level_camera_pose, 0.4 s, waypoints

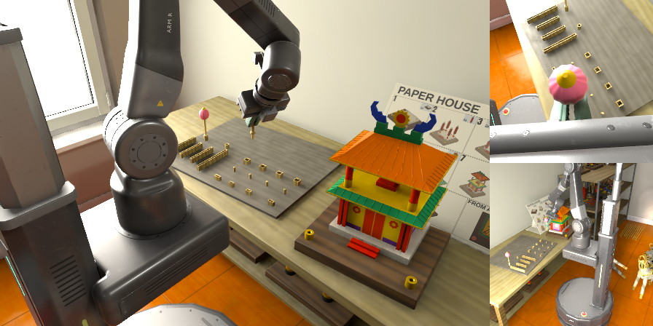R 10 410 889, -26 78 57, 91 0 42, 6. Base. Camera 651, -1 52 86, 100 2 0
R502603472474578557591500542006 B500500500

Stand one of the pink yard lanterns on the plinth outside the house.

R522597440480578559595500532000
